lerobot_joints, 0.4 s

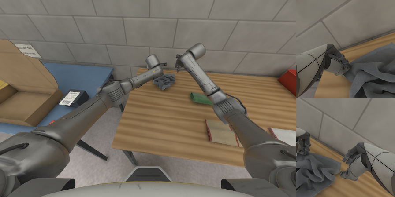R joints 50 31 -26 86 27 -77 43, 819 -230 128, 15 13 -98, 99 -9 14, 32, tips 15 27 134, 25 75 136, 7 75 135, -11 75 131. L joints 70 5 -57 46 25 -62 72, 860 -49 42, 12 -11 -99, -98 -18 -10, 0, tips 18 -48 134, 25 -55 135, 6 -59 135, -11 -51 131. Torso joints 657. Base. Head 0 49. Camera 135 -2 553, 66 0 -75, 0 -100 0
{"right_j1.pos": 49.9, "right_j2.pos": 31.2, "right_j3.pos": -26.0, "right_j4.pos": 86.1, "right_j5.pos": 27.3, "right_j6.pos": -76.6, "right_j7.pos": 42.9, "right_grip.pos": 31, "right_thumb_x.pos": 14.6, "right_thumb_y.pos": 26.6, "right_thumb_z.pos": 134.3, "right_index_x.pos": 25.0, "right_index_y.pos": 74.9, "right_index_z.pos": 135.5, "right_middle_x.pos": 6.6, "right_middle_y.pos": 74.9, "right_middle_z.pos": 135.0, "right_ring_x.pos": -11.2, "right_ring_y.pos": 75.5, "right_ring_z.pos": 131.2, "left_j1.pos": 70.4, "left_j2.pos": 5.4, "left_j3.pos": -56.9, "left_j4.pos": 45.7, "left_j5.pos": 24.5, "left_j6.pos": -62.1, "left_j7.pos": 71.7, "left_grip.pos": 0, "left_thumb_x.pos": 18.2, "left_thumb_y.pos": -48.4, "left_thumb_z.pos": 133.7, "left_index_x.pos": 24.9, "left_index_y.pos": -55.5, "left_index_z.pos": 135.5, "left_middle_x.pos": 5.9, "left_middle_y.pos": -59.2, "left_middle_z.pos": 134.9, "left_ring_x.pos": -11.3, "left_ring_y.pos": -51.2, "left_ring_z.pos": 131.5, "t1.pos": 656.8, "forward.pos": 0.0, "left.pos": 0.0, "turn_left.pos": 0.0, "pan.pos": 0.1, "tilt.pos": 48.6}

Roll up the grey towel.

{"right_j1.pos": 49.9, "right_j2.pos": 31.2, "right_j3.pos": -26.0, "right_j4.pos": 86.1, "right_j5.pos": 27.3, "right_j6.pos": -76.5, "right_j7.pos": 42.9, "right_grip.pos": 31, "right_thumb_x.pos": 14.1, "right_thumb_y.pos": 26.6, "right_thumb_z.pos": 134.3, "right_index_x.pos": 24.9, "right_index_y.pos": 75.0, "right_index_z.pos": 135.5, "right_middle_x.pos": 6.6, "right_middle_y.pos": 74.9, "right_middle_z.pos": 134.9, "right_ring_x.pos": -11.2, "right_ring_y.pos": 75.5, "right_ring_z.pos": 131.2, "left_j1.pos": 68.4, "left_j2.pos": 9.7, "left_j3.pos": -56.1, "left_j4.pos": 52.8, "left_j5.pos": 26.1, "left_j6.pos": -57.7, "left_j7.pos": 64.1, "left_grip.pos": 0, "left_thumb_x.pos": 22.2, "left_thumb_y.pos": -80.2, "left_thumb_z.pos": 115.8, "left_index_x.pos": 20.7, "left_index_y.pos": -36.2, "left_index_z.pos": 125.7, "left_middle_x.pos": 5.6, "left_middle_y.pos": -48.9, "left_middle_z.pos": 130.1, "left_ring_x.pos": -11.3, "left_ring_y.pos": -52.0, "left_ring_z.pos": 131.5, "t1.pos": 656.8, "forward.pos": 0.0, "left.pos": 0.0, "turn_left.pos": 0.0, "pan.pos": 0.0, "tilt.pos": 48.6}
